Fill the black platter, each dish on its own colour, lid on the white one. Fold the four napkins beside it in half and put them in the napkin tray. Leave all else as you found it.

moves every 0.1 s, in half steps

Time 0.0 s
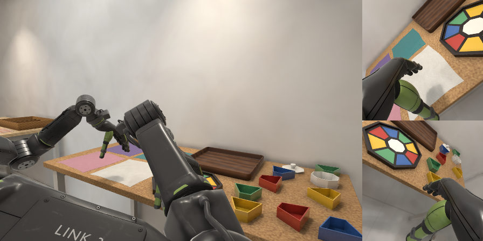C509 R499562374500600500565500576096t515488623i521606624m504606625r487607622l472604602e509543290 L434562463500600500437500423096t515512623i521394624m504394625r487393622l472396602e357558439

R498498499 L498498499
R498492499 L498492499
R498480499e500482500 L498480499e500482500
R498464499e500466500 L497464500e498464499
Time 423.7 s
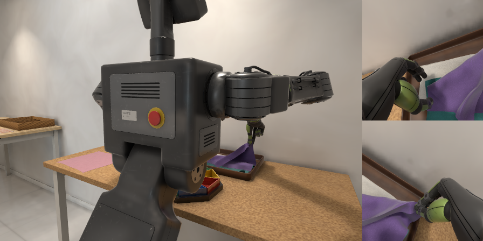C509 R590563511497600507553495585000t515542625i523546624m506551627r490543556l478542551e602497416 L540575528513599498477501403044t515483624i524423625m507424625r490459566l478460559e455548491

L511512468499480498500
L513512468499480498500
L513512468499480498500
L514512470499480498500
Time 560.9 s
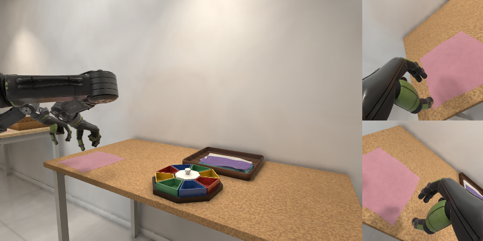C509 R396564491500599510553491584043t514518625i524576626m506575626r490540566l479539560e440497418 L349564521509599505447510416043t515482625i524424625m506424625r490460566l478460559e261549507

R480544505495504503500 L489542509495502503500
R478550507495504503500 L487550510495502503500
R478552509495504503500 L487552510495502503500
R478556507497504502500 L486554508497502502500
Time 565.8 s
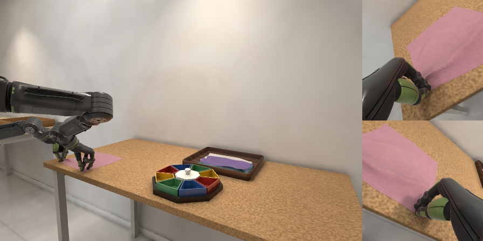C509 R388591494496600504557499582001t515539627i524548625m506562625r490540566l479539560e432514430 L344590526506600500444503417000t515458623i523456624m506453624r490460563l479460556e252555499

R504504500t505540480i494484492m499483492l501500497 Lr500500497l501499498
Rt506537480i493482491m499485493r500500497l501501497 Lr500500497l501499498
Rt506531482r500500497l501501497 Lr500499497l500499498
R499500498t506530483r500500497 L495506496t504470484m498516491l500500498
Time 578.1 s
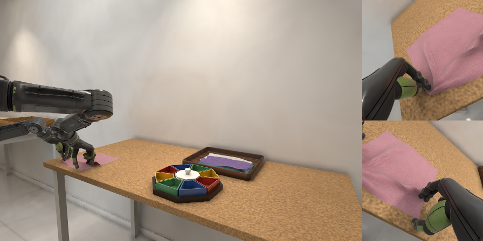C509 R386588498496600503553500585046t515516624i524577625m506578625r490540566l479539560e431512432 L346591527504600498447501415000t510448622i524455624m506434623r490457556l478458551e255556499

hold
R501500497
R501502497
R499504498
R499504498
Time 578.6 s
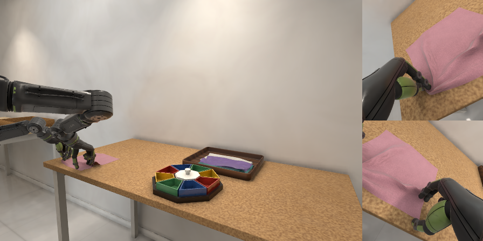C509 R386589498496600503553500585046t515516624i524577625m506578625r490540566l479539560e431512432 L346591527504600498447501415000t510448622i524455624m506434623r490457556l478458551e255556500

R498504497
R498504497
R499504498
hold
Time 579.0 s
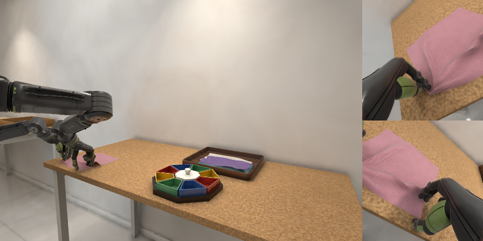C509 R385590497496600502553500585046t515516624i524577625m506578625r490540566l479539560e431513432 L346591527504600498447501415000t510448622i524455624m506434623r490457556l478458551e255556500

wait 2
R499498498
R499502498
R499504498
R499504498
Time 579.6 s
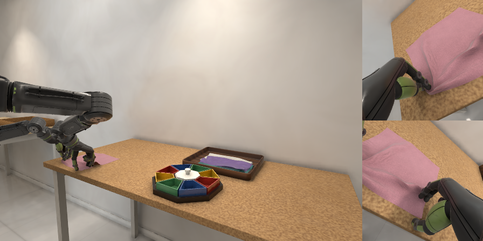C509 R385591497496600503553500585046t515516624i524577625m506578625r490540566l479539560e431514432 L346591527504600498447501415000t510448622i524455624m506434623r490457556l478458551e255556500

R500504500
R500504500
R499504498
hold
R500504496
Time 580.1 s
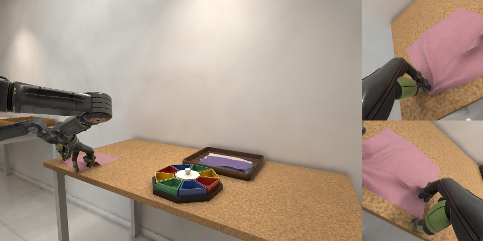C509 R385592498496600503553499585046t515516624i524577625m506577625r490540566l479539560e431514432 L346591527504600498447501415000t510448622i524455624m506434623r490457556l478458551e255556500

hold
Rm500501501
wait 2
R499500498
R498500497
R498498497500498500500m500501501
R498496497500494500500
R496494498498490501500m501501501
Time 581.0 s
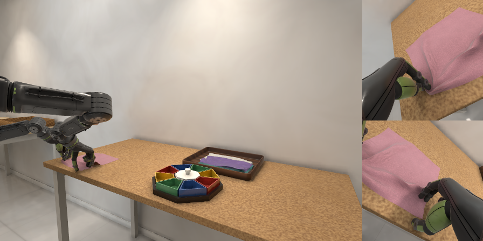C509 R385591498496600503551499586046t515516624i524577625m506578626r490540566l479539560e431514432 L346591527504600498447501415000t510448622i524455624m506434623r490457556l478458551e255556500

R496494500500488500500
R497496499500488500500
R497498499500488500500m500499499
R498498501500490500500
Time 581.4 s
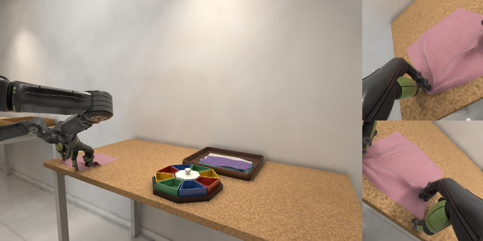C509 R384591498496600502543500590046t515516624i524577625m507578626r490540566l479539560e431513432 L346591527504600498447501415000t510448622i524455624m506434623r490457556l478458551e255556500

R500498500500494500500
hold
hold
R499498498
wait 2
R499502498
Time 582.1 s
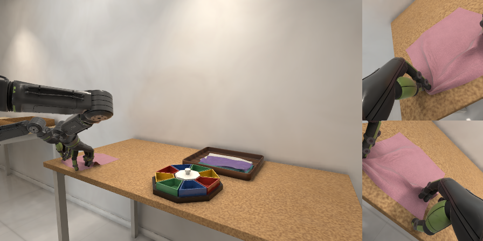C509 R384591498496600502541500591046t515516624i524577625m507577625r490540566l479539560e432512431 L346591527504600498447501415000t510448622i524455624m506434623r490457556l478458551e255556499

R499504498
R499504498
R499504498
hold
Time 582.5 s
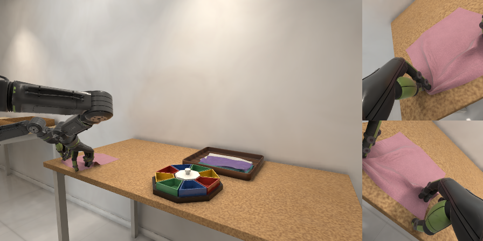C509 R384592498496600502541500591045t515516624i524577625m507577625r490540566l479539560e431513432 L346591527504600498447501415000t510448622i524455624m506434623r490457556l478458551e255556500

R500504496m499501501
R500504496500498500500
hold
R501504497m500501501
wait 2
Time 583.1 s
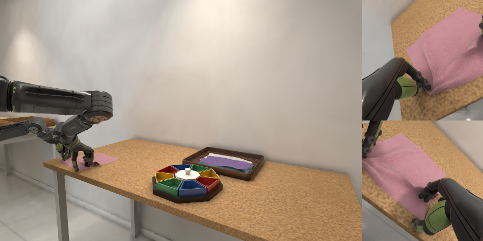C509 R384592498496600503540499592045t515516624i524577625m506577625r490540566l479539560e432513431 L346591527504600498447501415000t510448622i524455624m506434623r490457556l478458551e255556500

Rt500504500i500496500m500496501
hold
Rt500505500i500496500m500496500
Rt500504500i500496500m500495500
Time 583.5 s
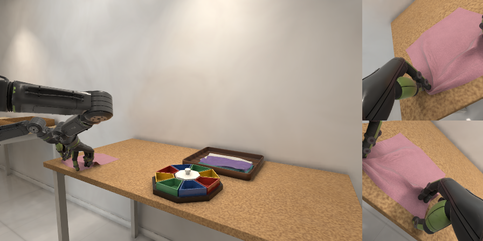C509 R384592499496600503540499592039t515520624i524573625m506575625r490540566l479539560e432513432 L346591527504600498447501415000t510448622i524455624m506434623r490457556l478458551e255556500

Rt500503500i500496500
Rt500504500i500496500m501500500
Rt500504500i500496500
Ri500496500
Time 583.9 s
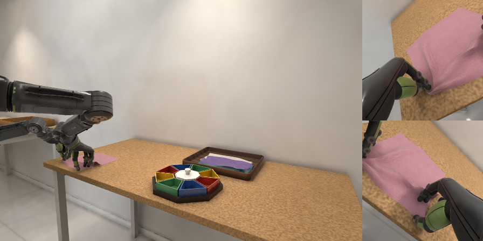C509 R384592498496600503540499591032t516524624i524567625m507576625r490540566l479539560e432513431 L346591527504600498447501415000t510448622i524455624m506434623r490457556l478458551e255556500

Rt500504500i500496500
Ri500496500m499500500
Rt499504500i500496500
Rt500505500i500496500
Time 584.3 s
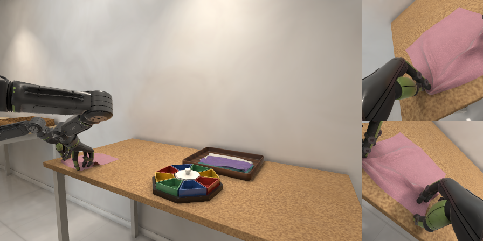C509 R384592498496600502540499592029t515525625i524562625m506577625r490540566l479539560e432513431 L346591527504600498447501415000t510448622i524455624m506434623r490457556l478458551e255556500

Rt500499500i500496500m500500501
Rt500499499i500496500
R501504497i500496500
Ri500495500m500501500
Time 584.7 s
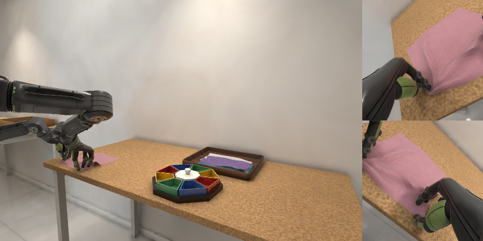C509 R384592498496600503540499592027t515525624i524557625m506576625r490540566l479539560e432513431 L346591527504600498447501415000t510448622i524455624m506434623r490457556l478458551e255556500

Rt500499500i500495500
Ri500495500
Ri500497500
Rt501509499i499495498m500496500r500500499l500501499
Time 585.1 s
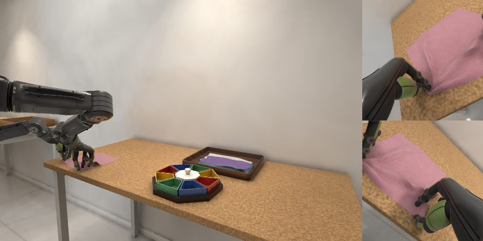C509 R384591499496600503541499591026t515524624i524555626m506577625r490540566l479539560e432513431 L346591527504600498447501415000t510448622i524455624m506434623r490457556l478458551e255556500

Rt500504500i500498499r501500500l500501500
Rt500503500m500496500
Rt499501501m501500500
Rr499500500
Rt500503500
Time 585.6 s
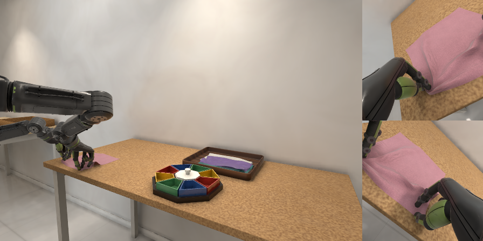C509 R384592498496600503540499591019t515531624i524553625m507577625r490540566l479540560e432513431 L346591527504600498447501415000t510448622i524455624m506434623r490457556l478458551e255556500

Rt500504500
Rt500504500m500500501
Rt500504500
Rt500505500
Rt500505500
Rt500505500
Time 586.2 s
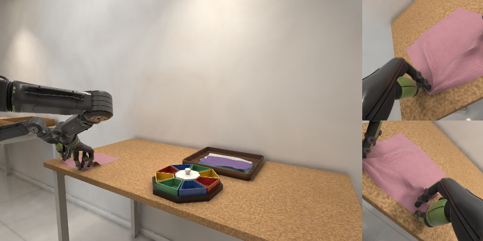C509 R384591498496600502540499591015t515534625i524553625m506577625r490540566l479540560e432513431 L346591527504600498447501415000t510448622i524455624m506434623r490457556l478458551e255556500

Rt500506499
Rt500507499
Rt500508499
hold
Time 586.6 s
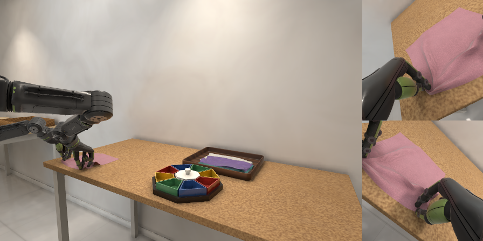C509 R384591498496600503540499591010t515539625i524553625m506577625r490540566l479540560e432513431 L346591527504600498447501415000t510448622i524455624m506434623r490457556l478458551e255556500

Rt500506499
R501504497t500507499
hold
hold
Rt500506498i499498499m500498499
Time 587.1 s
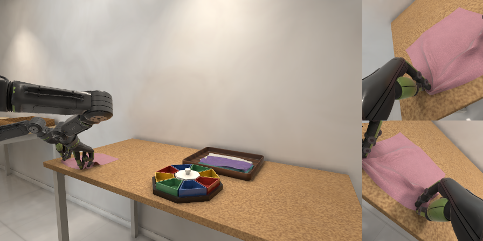C509 R384591498496600503540499591007t515543625i524553625m506577625r490540566l479540560e432513431 L346591527504600498447501415000t510448622i524455624m506434623r490457556l478458551e255556500

Rt502517493i497492497m500491498r500501498l500500498
Rt504529485i496486494m499484496r500500497
Rt505533480i496483492m499484495l501500497
Rt506525484i496483492r500500497
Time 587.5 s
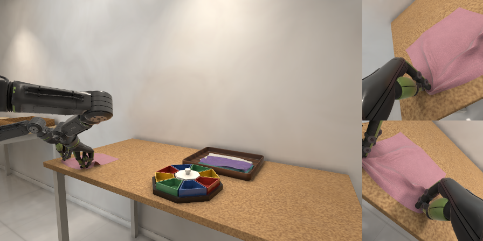C509 R384592498496600502540499592000t513558618i522549624m506566623r490540564l479540558e432513431 L346591527504600498447501415000t510448622i524455624m506434623r490457556l478458551e255556500

R500502496t506519488i497485493m500492497r500500497l501501498
R500504496r500500497l500500498
Rt506518489r500500497l500500498
Rl500500498
Ri496490495r500501497l500501498
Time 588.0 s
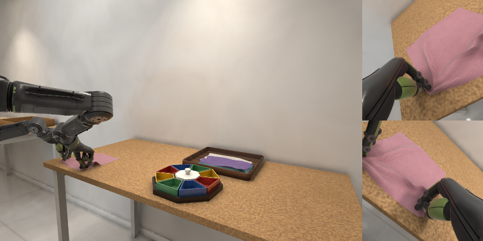C509 R384592498496600502540499591000t513560618i523545623m506566622r490540559l478540554e432513431 L346591527504600498447501415000t510448622i524455624m506434623r490457556l478458551e255556500

R499498498t502486507i501503503m501500503r500500507l500499506
Rt502487507i501503503
Rm501499502
Ri499499500m500497501
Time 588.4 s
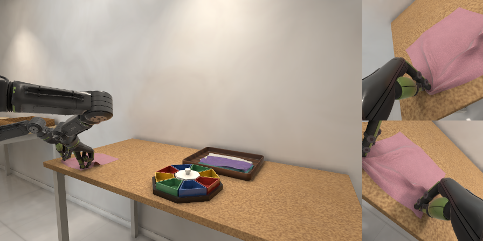C509 R384592498496600502540499591000t512551623i524547625m506565624r490540566l478539560e432513431 L346591527504600498447501415000t510448622i524455624m506434623r490457556l478458551e255556500

R499502498m500497501
Rm500497501
Rt503497501i499500500m500493501
Rt502479502i500516501m500500501
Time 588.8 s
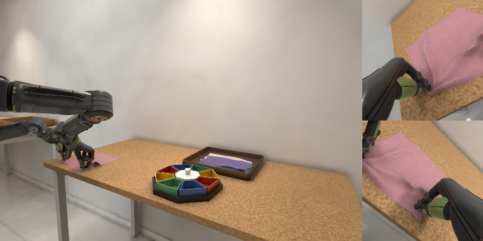C509 R385591499497600503540499591000t512549624i524547625m506562625r490540566l478539560e432513431 L346591527504600498447501415000t510448622i524455624m506434623r490457556l478458551e255556500

R497502495t503472501i502528502m500514500 L499498498
R496500493t503469500i501526501m500522499
R497496495t502472499i499517499m500522499
R501492497t501483499i499513498m500515498
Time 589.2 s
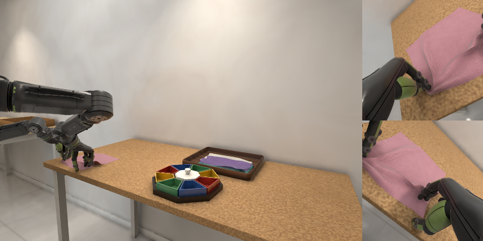C509 R384591498496600502540500592050t515515624i524576626m506583625r490540566l478539560e432513431 L346591527504600498447501415000t510448622i524455624m506434623r490457556l478458551e255556500

R500488500t500495500i499507499m500504500
R500488500t500501500i500502500m500496501
R499488498t500503500m500493501
R500490500t500502500
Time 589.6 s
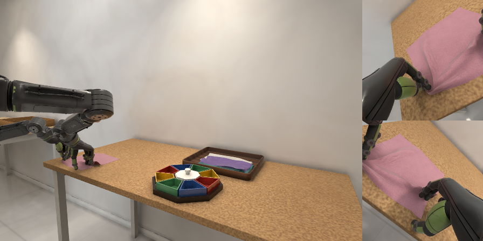C509 R384589498496600502540500591052t515514624i524580625m506581625r490540566l478539560e432511431 L346591527504600498447501415000t510448622i524455624m506434623r490457556l478458551e255556500

R501490502i500499500
R501490502
R500490500
R500492500
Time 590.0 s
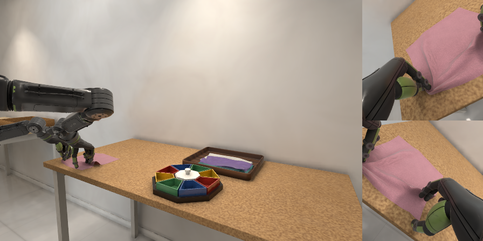C509 R384588499496600502540500591051t515514624i524579625m506580625r490540566l478539560e432510431 L346591527504600498447501415000t510448622i524455624m506434623r490457556l478458551e255556500

R500494500
hold
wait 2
R500498500
R501498502
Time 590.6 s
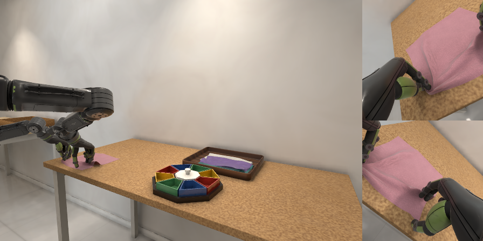C509 R385587499496600502540500591051t515514624i524579625m506580625r490540566l478539560e432510431 L346591527504600498447501415000t510448622i524455624m506434623r490457556l478458551e255556500

R503498505
R503498505
R504498507
R504500507
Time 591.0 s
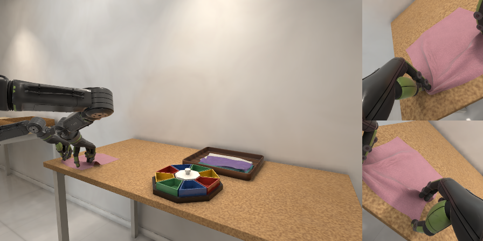C509 R386587501496600502540500591051t515514624i524579625m506580625r490540566l478539560e432510432 L346591527504600498447501415000t510448622i524455624m506434623r490457556l478458551e255556500

R503500508
R501502506
R503504505503502501500
R504506502
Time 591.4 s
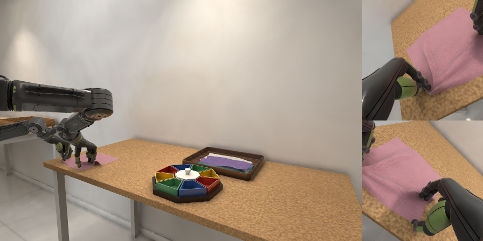C509 R386588503496600503541499591051t515514624i524579625m506580625r490540566l478539560e431511432 L346591527504600498447501415000t510448622i524455624m506434623r490457556l478458551e255556500

R503506501500500500500
R500504500
R500504500
hold
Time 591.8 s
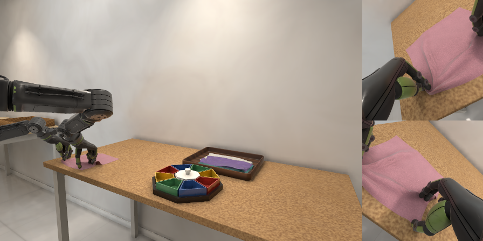C509 R386590503496600503541499591051t515514624i524579625m506580625r490540566l478539560e431511432 L346591527504600498447501415000t510448622i524455624m506434623r490457556l478458551e255556500

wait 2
R499500498
R499504498
R499506498
R499504498
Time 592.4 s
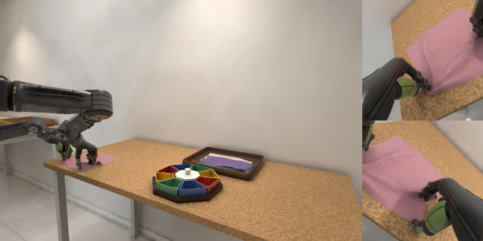C509 R386591503496600503541499591051t515514624i524579625m506580625r490540566l478539560e431512433 L346591527504600498447501415000t510448622i524455624m506434623r490457556l478458551e255556500

R499504498
R499506498
hold
hold
R498504497
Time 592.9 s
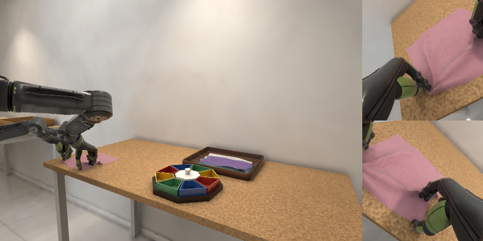C509 R386592503496600503541499591050t515514624i524579625m506579625r490540566l478539560e431513433 L346591527504600498447501415000t510448622i524455624m506434623r490457556l478458551e255556500

Rm500501501
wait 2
Rt500504500i500498500m500499500l501500499
Rt501511500i500495500m500496500r500501498l501500498
Rt501517498i500492499m500492499r500500497l501500497
R501506497t501517497i500493499r500500497
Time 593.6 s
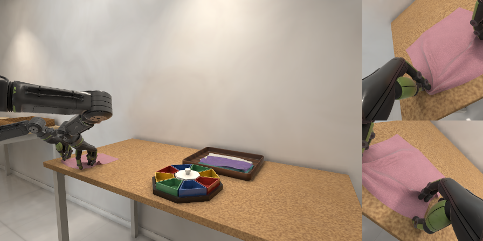C509 R386592503496600503541499591035t516525623i523573625m506576624r490540564l479539558e431513433 L346591527504600498447501415000t510448622i524455624m506434623r490457556l478458551e255556500

Rt501515497i499493499m500491498r500500497l501500497
Rt500505500m500493500r500500497
Rt500498501i500498500m500495500r500500497l500500498
R499504494m500497501r500500497l500500498
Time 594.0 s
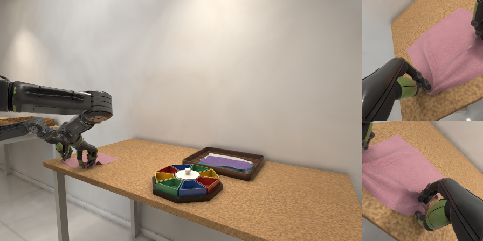C509 R387592504496600503541498591024t516531623i523568624m506572624r490540561l479539555e431513433 L346591527504600498447501415000t510448622i524455624m506434623r490457556l478458551e255556500

R499506494t499496501i501500501r500501498l500501498
Rt499496501
Ri500501501r500501500l500501500
Rt499494501i500503500m500500501r500500503l500500502
Rt499492501i500505500m500502501l500499505
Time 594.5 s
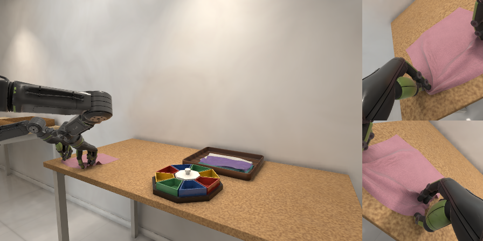C509 R387592504496600504541498591028t515528623i524570625m506572625r491540561l479540555e431513433 L346591527504600498447501415000t510448622i524455624m506434623r490457556l478458551e255556500

Rt499491501i500505500
Rt500491501m500502501r500500502l500499504
Rt500491501m500502501r500500502l500500502
Rt500494501i500498500m500500501r500500502
R499506494t500501500i500499500r500500502
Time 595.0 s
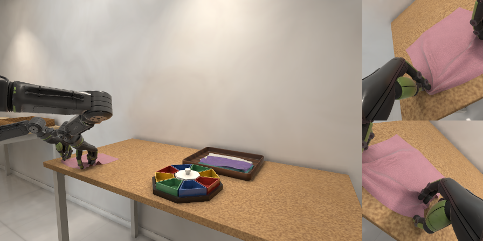C509 R386592504496600503541499591034t515523624i523573625m506572625r491540564l478539559e431513433 L346591527504600498447501415000t510448622i524455624m506434623r490457556l478458551e255556500

Rt500506500i500497500m500498500r499500500l501500498
Rt500509498i500497499m500496499r500500497
Rt501515497i499494499m500493498r500500497l501500497
Rt501517496i499492499m500490498r500500497
